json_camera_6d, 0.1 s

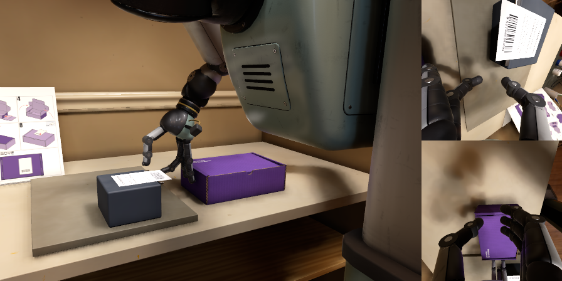R 187 -48 990, -2 98 20, 50 19 -84, 30, tips 0 -24 145, 23 24 147, 0 23 147, -23 23 147. L -134 59 813, -48 87 -9, -73 -45 -51, 34, tips 0 27 145, 23 -98 133, 0 -24 146, -23 -102 130. Base. Camera 321, 2 -98 -20
{"right": {"position": [0.187, -0.048, 0.990], "rotation": [0.864, -0.081, 0.497, 0.503, 0.186, -0.844], "gripper": 0.030, "thumb": [0.000, -0.024, 0.145], "index": [0.023, 0.024, 0.147], "middle": [0.000, 0.023, 0.147], "ring": [-0.023, 0.023, 0.147]}, "left": {"position": [-0.134, 0.059, 0.813], "rotation": [0.485, 0.176, -0.856, -0.732, -0.453, -0.508], "gripper": 0.034, "thumb": [0.000, 0.027, 0.145], "index": [0.023, -0.098, 0.133], "middle": [0.000, -0.024, 0.146], "ring": [-0.023, -0.102, 0.130]}, "base": [0.000, 0.000, 0.000]}

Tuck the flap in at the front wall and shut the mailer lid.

{"right": {"position": [0.187, -0.047, 0.990], "rotation": [0.864, -0.080, 0.497, 0.503, 0.185, -0.844], "gripper": 0.031, "thumb": [0.000, -0.025, 0.145], "index": [0.023, 0.024, 0.147], "middle": [0.000, 0.024, 0.147], "ring": [-0.023, 0.024, 0.147]}, "left": {"position": [-0.116, 0.059, 0.822], "rotation": [0.485, 0.184, -0.855, -0.731, -0.452, -0.512], "gripper": 0.034, "thumb": [0.000, 0.027, 0.145], "index": [0.023, -0.102, 0.129], "middle": [0.000, -0.025, 0.146], "ring": [-0.023, -0.103, 0.128]}, "base": [0.000, 0.000, 0.000]}
